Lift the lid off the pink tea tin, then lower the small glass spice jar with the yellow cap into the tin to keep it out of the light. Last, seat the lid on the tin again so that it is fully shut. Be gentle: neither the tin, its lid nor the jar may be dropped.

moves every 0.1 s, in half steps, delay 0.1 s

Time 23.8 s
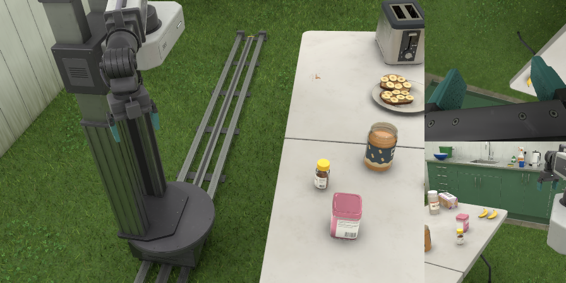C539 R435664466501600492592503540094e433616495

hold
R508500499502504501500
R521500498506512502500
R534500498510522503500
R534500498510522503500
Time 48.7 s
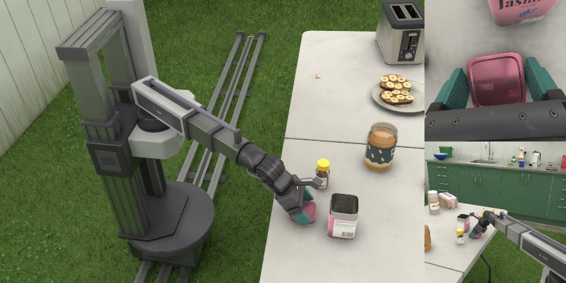C539 R549752465555582486475500403081e505712491

hold
hold
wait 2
R500498500
R500488500e500488500
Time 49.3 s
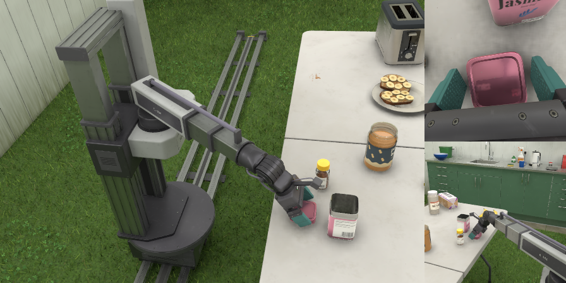C539 R549752465555582486475500403094e505712491

R500472500e500472500
R500456500e500458500
R500444500e496452502
R500438500e494450501
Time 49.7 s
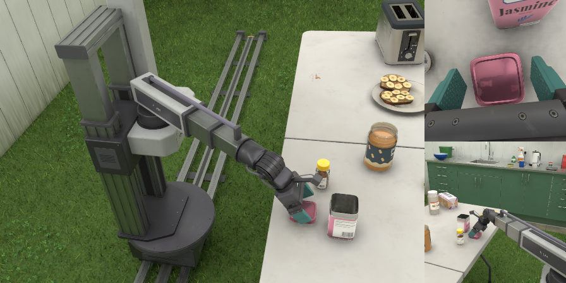C539 R549747465555582486475500403094e505707491

R500438500e496452502
R500442500e497452500
R500444500e500452500
R500444500e500452500
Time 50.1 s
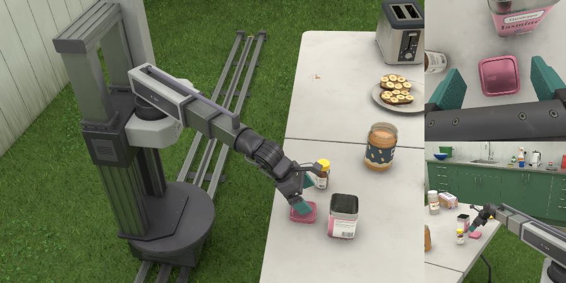C539 R549736465557581485475500403094e505697491

R500444500e500452500
R500446500e500452500
R500454500e504452498
R500470500e504468498
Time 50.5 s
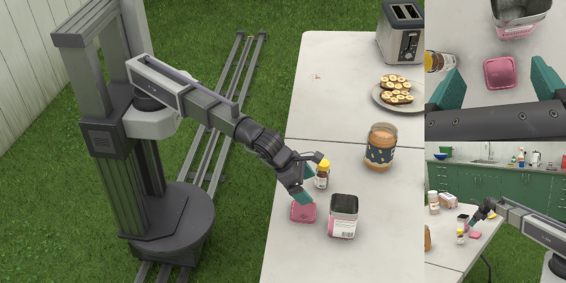C539 R549727465556581485475500403094e505687491

hold
hold
hold
hold
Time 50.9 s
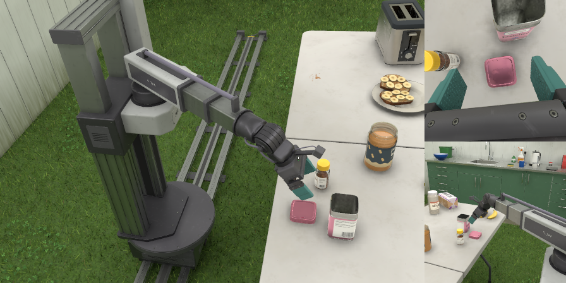C539 R549723465555582486475500403094e505683491

R505492516499500492500
R511484538496500485500
R519478569495502479500
R523480589496502482500
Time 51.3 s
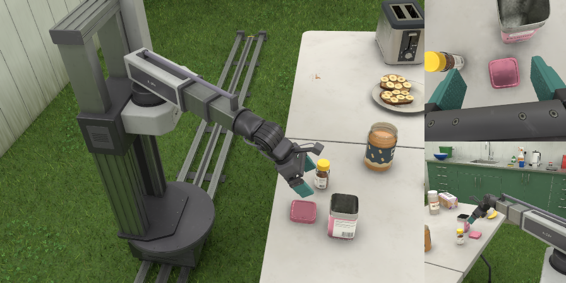C539 R550721469559579485475500403094e504683495

R524494605498502493500
R521508605501500506500
R517516585504500515500
R512518558505500516500
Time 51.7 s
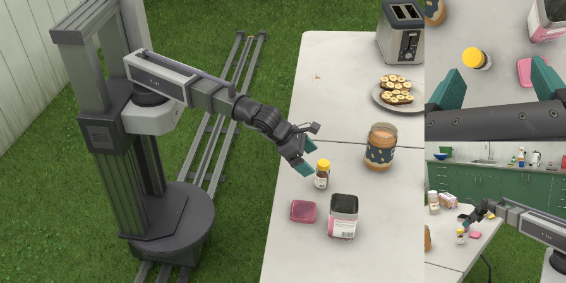C539 R554720488563576483474500404094e505683513

R504512528504500511500
hold
hold
hold
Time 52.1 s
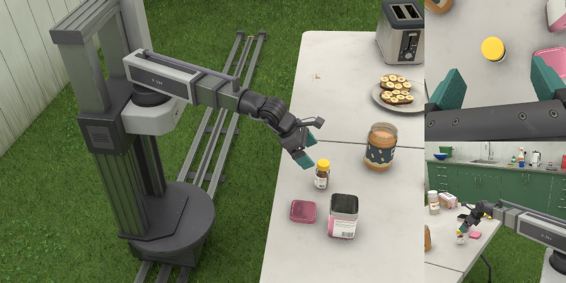C539 R556722496557581484474500404094e508683519

hold
R506508499501500508500
R511516498503500517500
R515524496505500526500
R516526495509500532462
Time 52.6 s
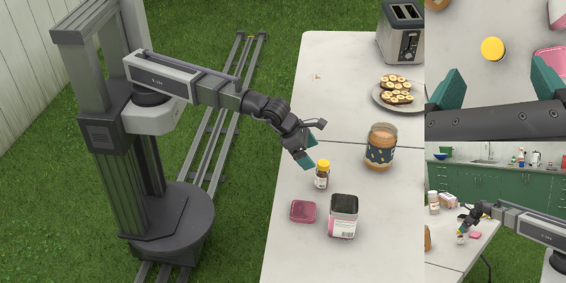C539 R557724495553584485474500404094e511683518

R519526494511500536500
R521524495510500537500
R521520495510500537500
R520516497508500536500
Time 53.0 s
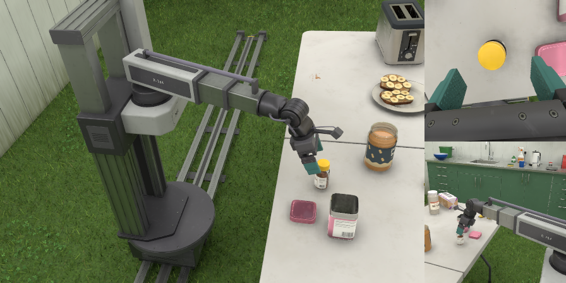C539 R560729494532594491474500404094e524683513

R520512497511500536500
R518508496509500534500
R514504495507500528500
R510502497504500518500
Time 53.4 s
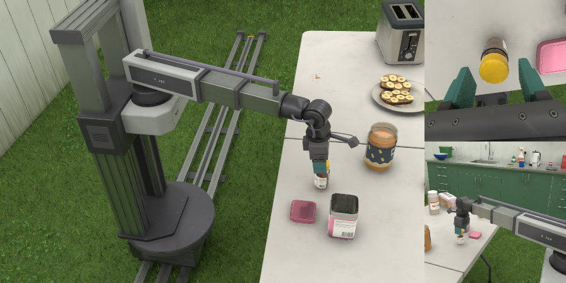C539 R564731494508600497474500404058e539683509

hold
hold
hold
R502500501502500501478
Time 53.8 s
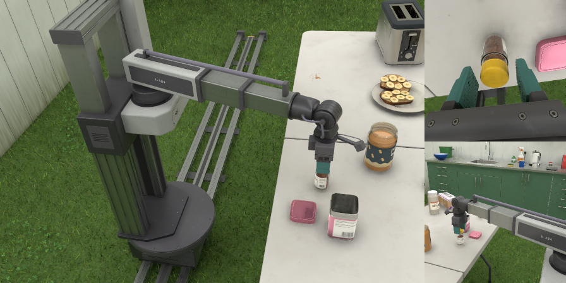C539 R565732493500600499474499403056e544683507

hold
R500500500500500500500
hold
hold
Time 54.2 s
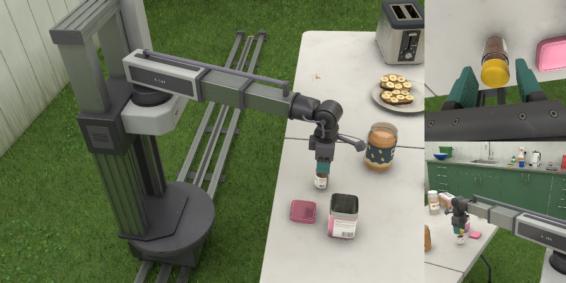C539 R565732493500600500474500403051e544683507

hold
hold
hold
R500500500500500500494
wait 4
R500498500
R500486500e500486500
R500472500e500472500
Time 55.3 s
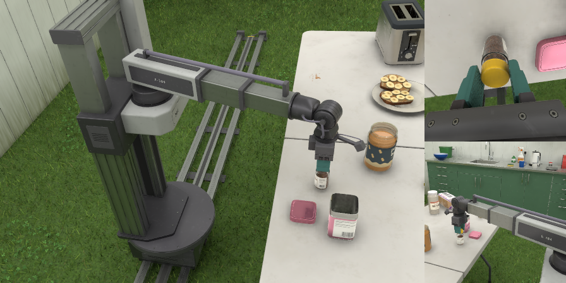C539 R565731493500600499474500404038e544683507

R500456500e500460500
R500442500e500454500
R500434500e500450500
R500434500e500450500
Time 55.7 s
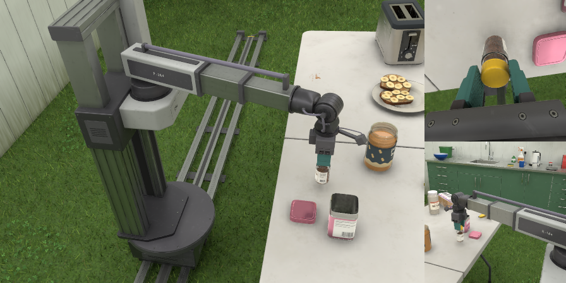C539 R565724493500600500474500404038e544676507

R500438500e500452500
R500436500e500452500
R500438500e500452500
R500438500e500452500
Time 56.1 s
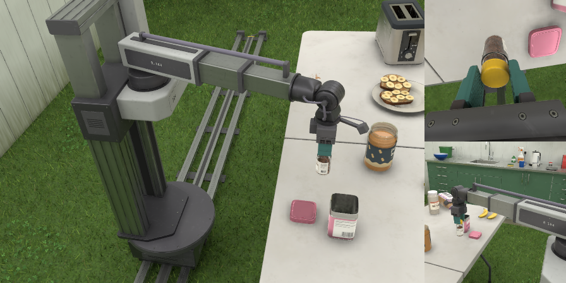C539 R565714493500600499474500404038e544666507

R500438500e500452500
R500442500e500452500
R500454500e500456500
R500472500
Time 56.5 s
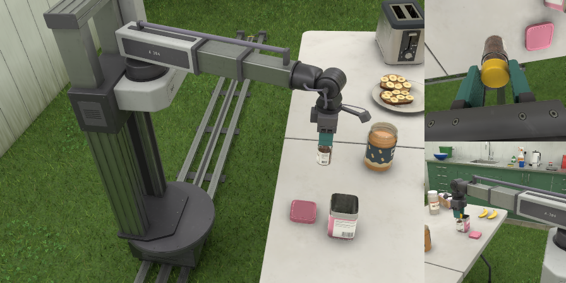C539 R565704493500600499474500404038e544656507

hold
hold
hold
hold
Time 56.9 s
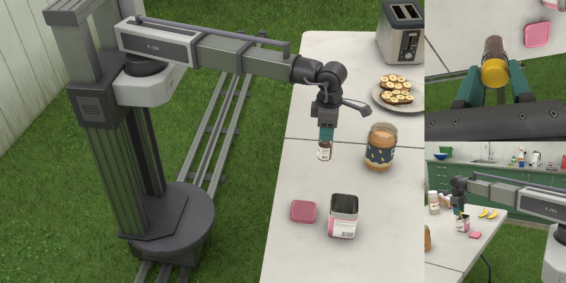C539 R565701493500600500474500404038e544652507

R502500477
R505500449
R509500417
R511500398
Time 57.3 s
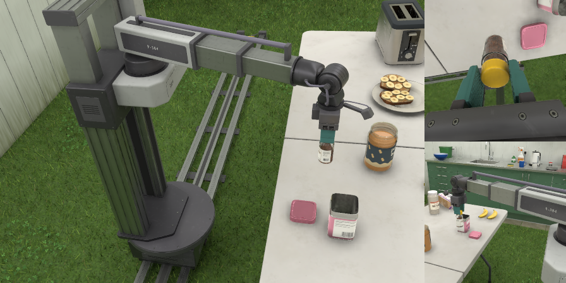C539 R566701489500600500474500403038e545652503

R512500390
R512500387
R512500387
R511500391
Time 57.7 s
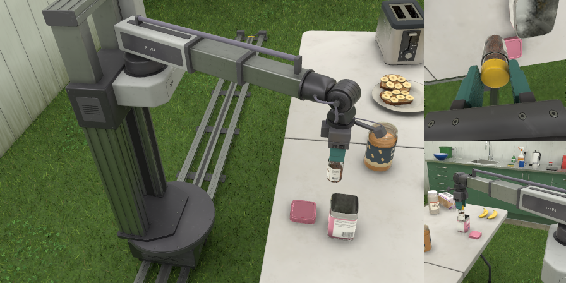C539 R568701468500600500474500403038e548652484

R508500412
R506500438
R504498468
hold
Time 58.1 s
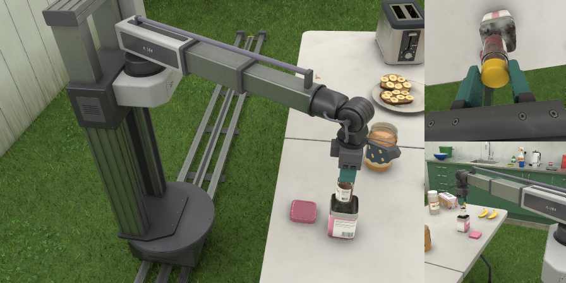C539 R570701450500600500474500403038e551652467

hold
hold
hold
R500504500
R500514500e500516500
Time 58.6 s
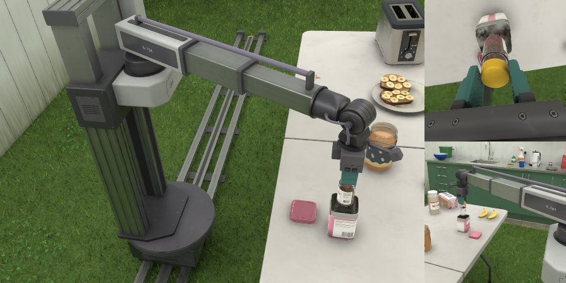C539 R570701448500600499474500403038e552652466

R500530500e500530500
R500544500e500542500
R500556500e500548500
R500560500e500550500
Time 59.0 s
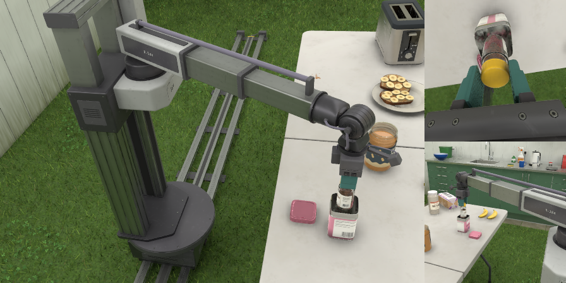C539 R570706448500600500474500403038e552657465

R500560500e500548500
R500560500e500548500
R499560502e500548500
R499560502e500548500
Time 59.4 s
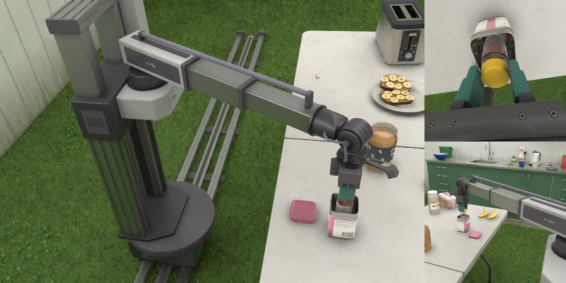C539 R570716448500600500474500403038e552667465

R500560500e500548500
R500558500e501548498
R500552500e500548500
R500538500e500540500
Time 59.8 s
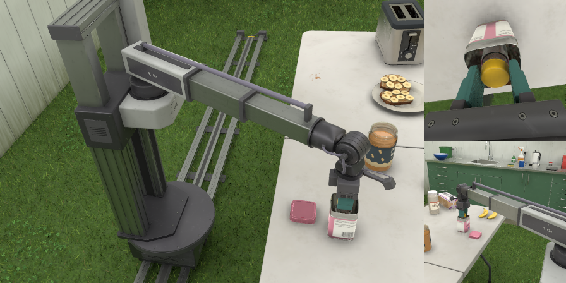C539 R570726448500600500474500403038e552677466

R500520500e500522500
hold
hold
hold
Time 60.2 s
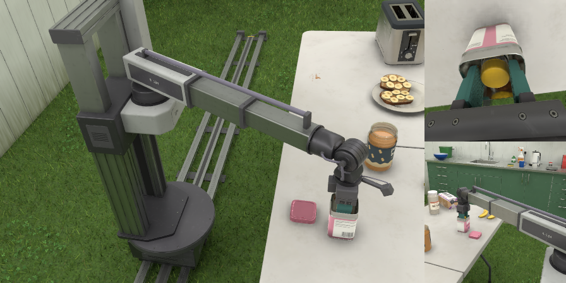C539 R570731448500600499474500403039e552682466

hold
hold
hold
R501502498500500500510
R501502498500500500504
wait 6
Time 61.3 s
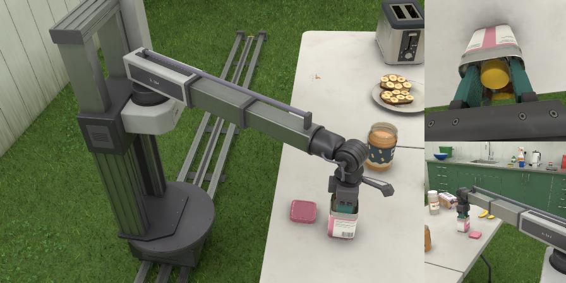C539 R570731448500600500474500403042e552682465

hold
R500500500497500490500
R500498500494500481500
R502496501493500470500
R504492501490500463500
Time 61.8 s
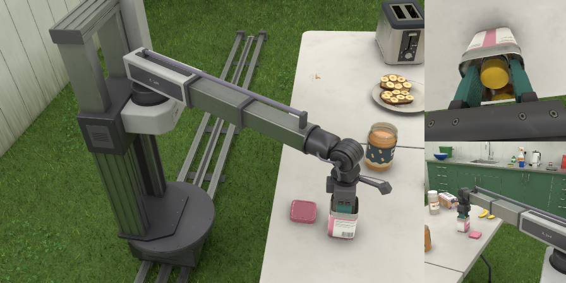C539 R570731448509600497474499404042e549682466

R506486499489500462500
R507480498489500462500
R508476496490500460500
R510470497490500460500
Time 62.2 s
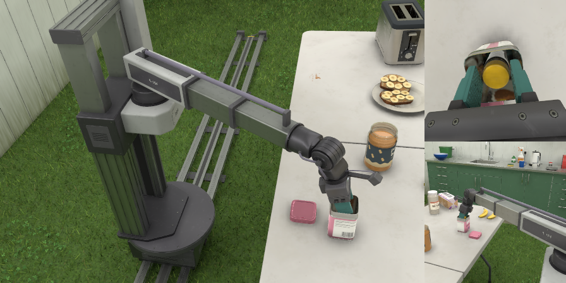C539 R571728448534594490474499404042e539682470

R510468497490500463500
R507466500492500464540
R482468511492500467540
R448470526491500471540
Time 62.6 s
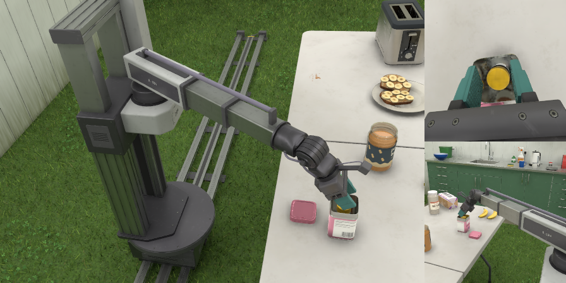C539 R573722448556581485474500404042e530682473

R419476542493500480540
R406488550497498488540
R398496554499498494534
R395500554500498500500
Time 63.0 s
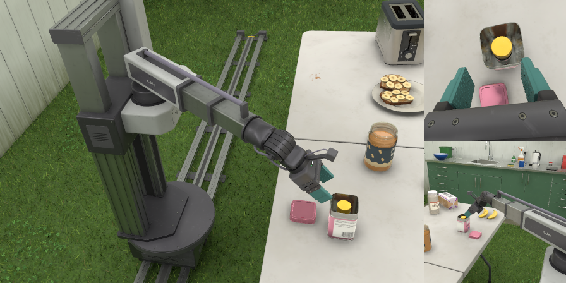C539 R557718456566573482474500403074e511682483

R394504553502498504500
R395508554503498510500
R412514545505500514500
R436518532505500516500
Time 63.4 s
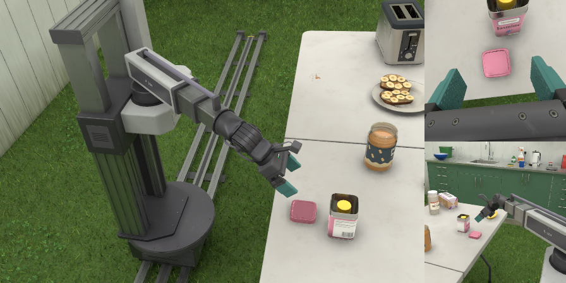C539 R536719467564575483475500403094e492682494

R465516517503500512500
hold
hold
hold
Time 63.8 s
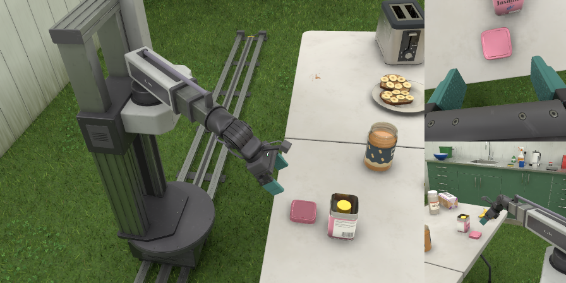C539 R529721470559579485475500403094e486682498

R500504500
R500514500e500512500
R500528500e501528498
R500542500e503540500
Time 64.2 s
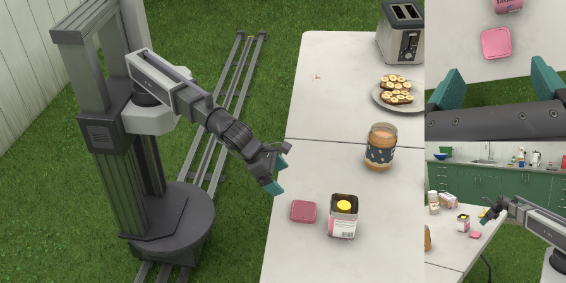C539 R529722470559579485475500403094e486683498

R500556500e504548498
R500562500e507550498
R501560498e507548498
R500558500e504548498
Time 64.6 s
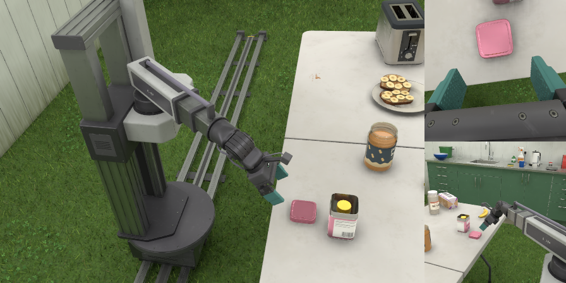C539 R529732470558580485475500403094e487692498

R500556500e503548500
R500558500e503548500
R500558500e503548500
R500556500e500548500
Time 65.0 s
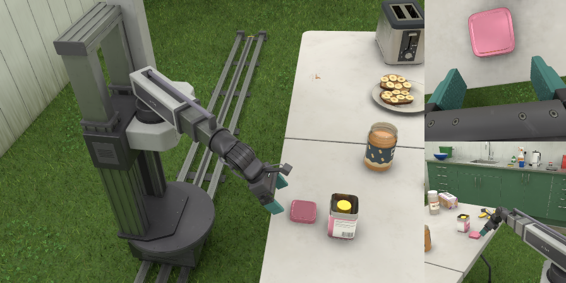C539 R529742470557580485475500403094e487702498

R500548500e497548500
R500532500e496536502
R500514500
hold
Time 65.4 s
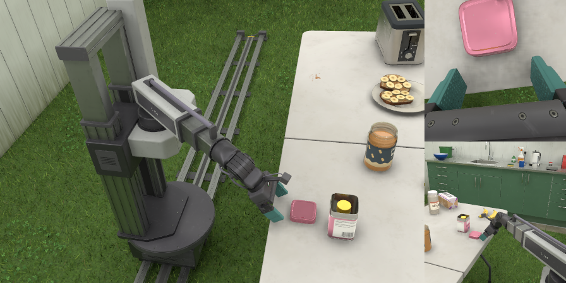C539 R529750470559579485475500403094e486711498

hold
hold
R524502495
R548502488500500503500
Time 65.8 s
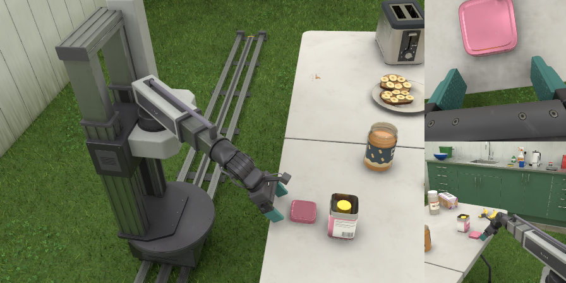C539 R530750470559579485475500403094e486711498

R576506482501500506500
R587506477502500507500
R576506482
R550504487500500503500
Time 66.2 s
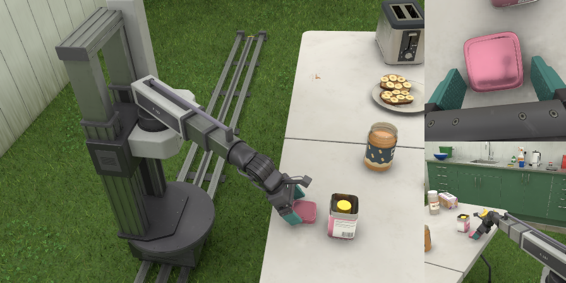C539 R545751466556582486475500403094e499711493

R521500495
hold
R500500500
R498500499500500500460
R500500500500500500460
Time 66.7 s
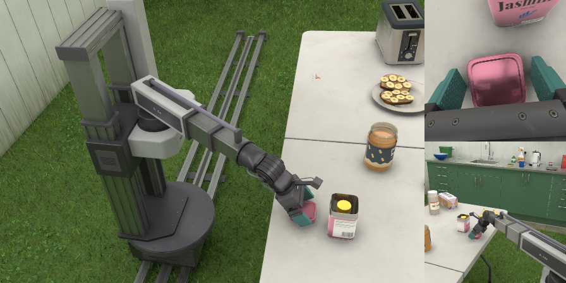C539 R549751465555582485475500403094e506711491

R500500500500500500460
hold
R500500500500500500460
R500500500500500500490
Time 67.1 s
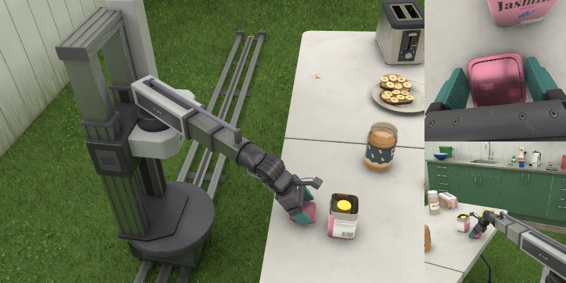C539 R549751465555582485475500403081e506711491

R500500500500500500490
R500500500500500500490
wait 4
R500496500
R500486500e500484500
R500470500e500470500
R500452500e497458500
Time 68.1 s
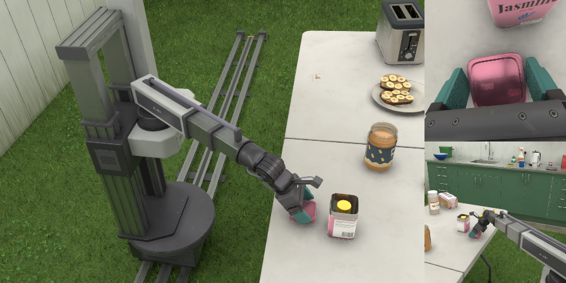C539 R549750465555582485475500403081e506710491

R500440500e493452502
R500436500e493450502
R500440500e496452502
R500444500e500452500
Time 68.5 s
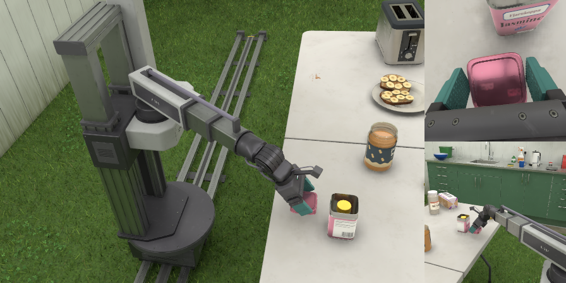C539 R549739465557581485475500403081e505701491

R500444500e500452500
R500444500e500452500
R500450500e503452500
R500464500e506460499
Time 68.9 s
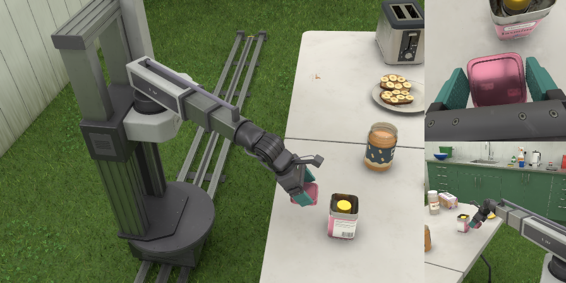C539 R549730465556581485475500403081e505691491

hold
hold
hold
hold
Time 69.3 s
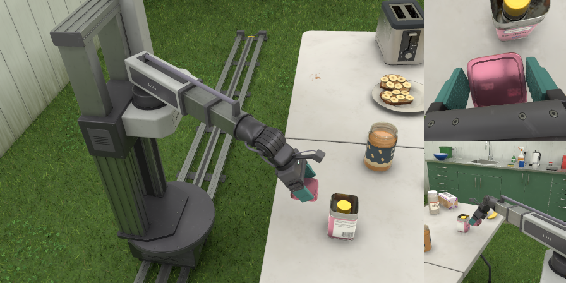C539 R549726465555582485475500403081e506686491

hold
R505492496498502493500
R512484491496502485500
R520472487495502476500
R526464482493502470500
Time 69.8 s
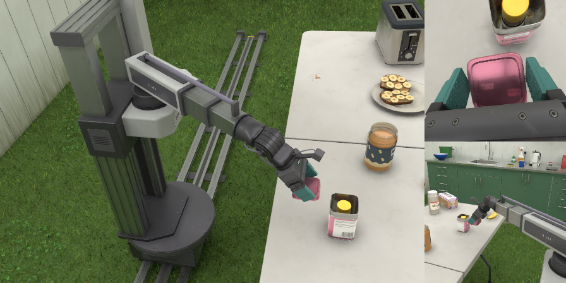C539 R550724464560578484474500403081e505686491

R535460476488502469500
R547464467487502470500
R564476458486502485500
R575490449485500496500
